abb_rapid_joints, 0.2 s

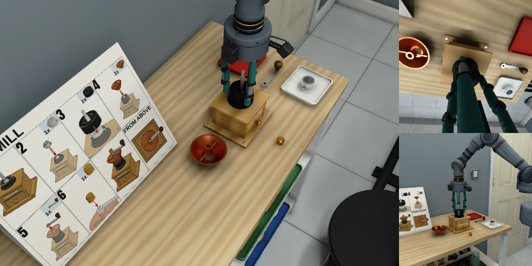R joints -7 -27 38 98 -14 51 -35, 544 236 119, 0 0 -100, 82 -57 1, 57. Torso joints 777. Camera 220 864 864, 35 -49 -80, -82 -58 -1
MoveAbsJ [-6.6,-27.2,38.4,97.5,-14.0,51.3,-34.7], vmax, fine, tool0;
g_MoveTo 57.2;
Set_torso [777.2];

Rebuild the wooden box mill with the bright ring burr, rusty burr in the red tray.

MoveAbsJ [-4.1,-30.3,39.2,95.6,-14.0,53.1,-64.6], vmax, fine, tool0;
g_MoveTo 48.4;
